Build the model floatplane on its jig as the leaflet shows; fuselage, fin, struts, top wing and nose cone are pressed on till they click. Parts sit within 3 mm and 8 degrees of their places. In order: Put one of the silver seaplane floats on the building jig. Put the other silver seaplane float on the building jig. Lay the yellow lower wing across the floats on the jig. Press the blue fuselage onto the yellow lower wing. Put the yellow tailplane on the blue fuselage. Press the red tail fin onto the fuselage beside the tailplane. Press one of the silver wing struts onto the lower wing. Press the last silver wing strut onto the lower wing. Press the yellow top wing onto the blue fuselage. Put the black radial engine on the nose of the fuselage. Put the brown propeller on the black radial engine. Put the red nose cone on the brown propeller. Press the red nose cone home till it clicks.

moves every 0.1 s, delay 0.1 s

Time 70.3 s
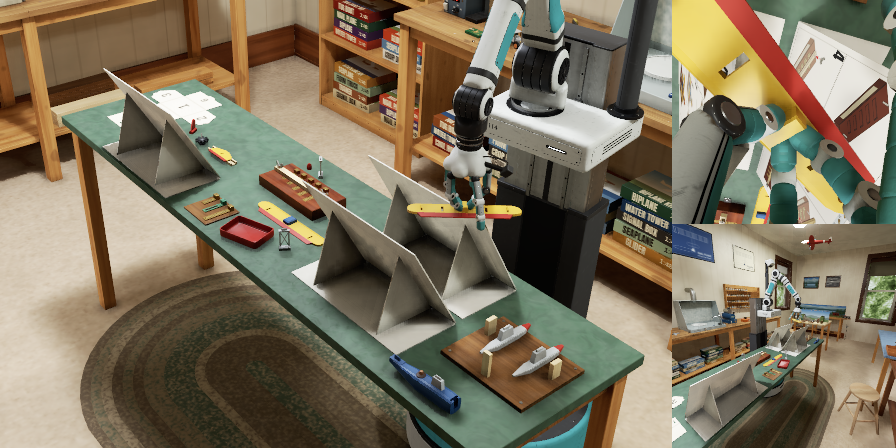C532 R575767704500600500400500502008t500488646i589471646m507509646r493509646l406469644e611633763

hold
R498501501499500500500
hold
hold
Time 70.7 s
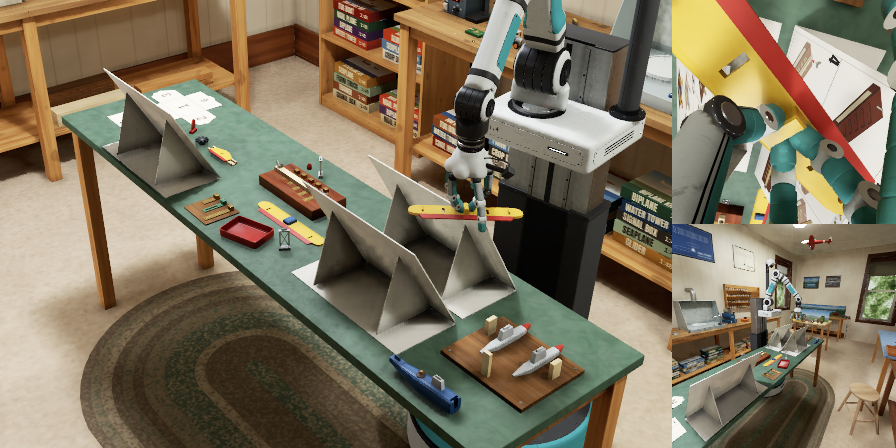C532 R575766703500600499400500502008t500487646i589471646m507509646r493509646l406469644e611633762

R505509490500505500500
R513517481500510500500
R518524474500513499500
R521528471500516499500
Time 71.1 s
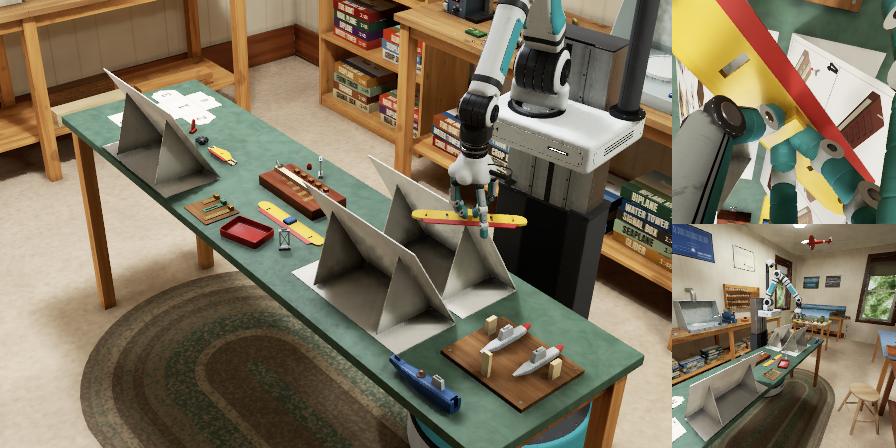C532 R578770699500600499400500509008t500487646i589471646m507509646r493509646l406469644e610635757

R523531470500517500500
R524533470499517500500
R524534471499518499500
R523535472499518499500
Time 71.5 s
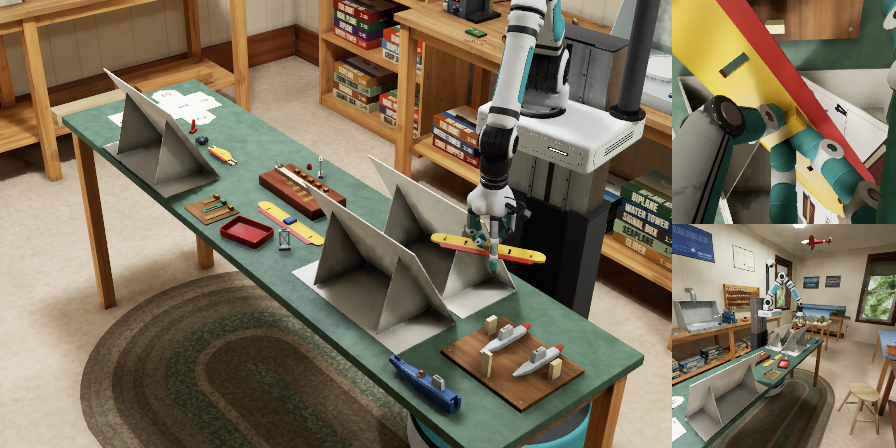C532 R588783686500600499406500534008t500487646i589471646m507509646r493509646l406469644e609641743

R523535473499518499500
R522534475499518499500t500526481r505478486
R520533477499518499500
R518532479500517499500
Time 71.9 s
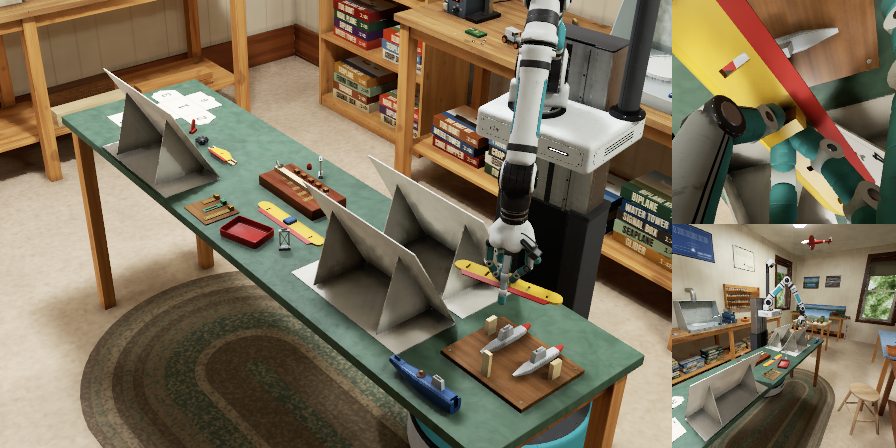C532 R599798674501600499419501558008t500487646i589471646m507509646r493509646l406469644e611651728

R515529482500515499500
R512526485499512500500
R508524489499508500500
R504522493499505500500
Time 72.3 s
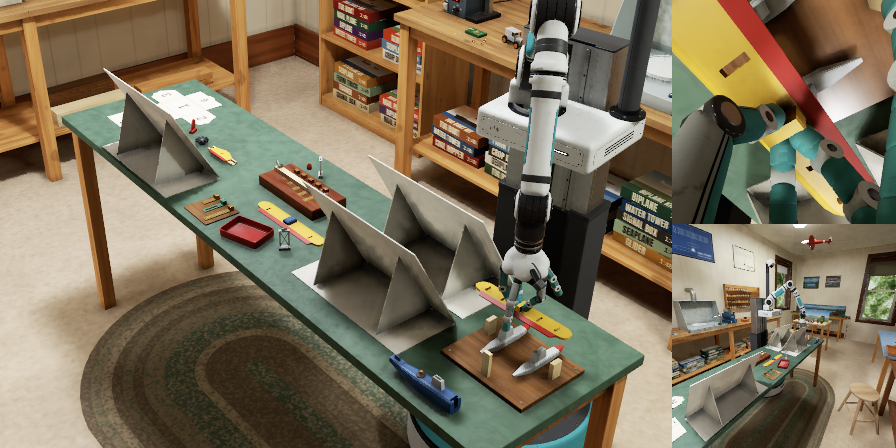C532 R606810667501600499434502575008t500487646i589471646m507509646r493509646l406469644e613662717

R501522497
R499521499500501499500
R499513500
hold
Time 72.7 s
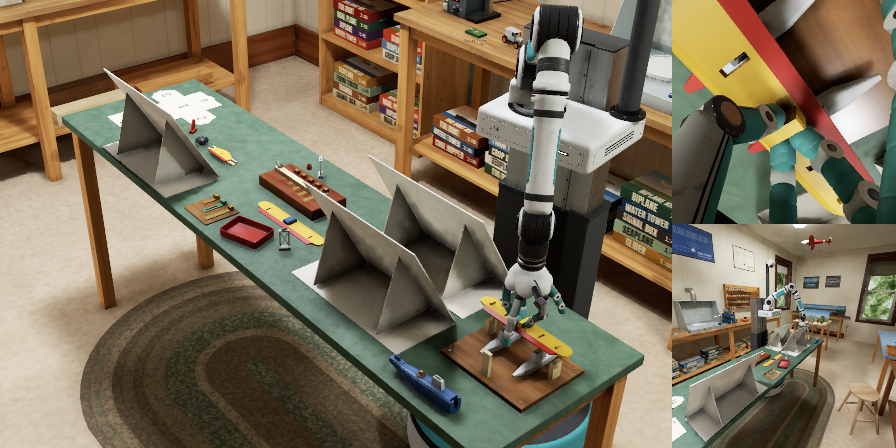C532 R608819665501600499438502578008t500487646i589471646m507509646r493509646l406469644e613669712

R499501500t500527481m496480488
hold
R498502500
R499506500499499500500
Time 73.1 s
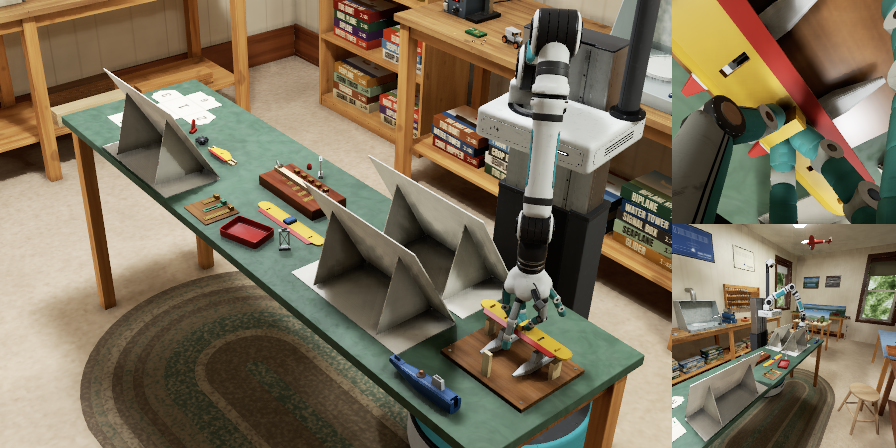C532 R608820665502600498438502578008t500487646i589471646m507509646r493509646l406469644e613669711

R499510501
R499508501
hold
hold
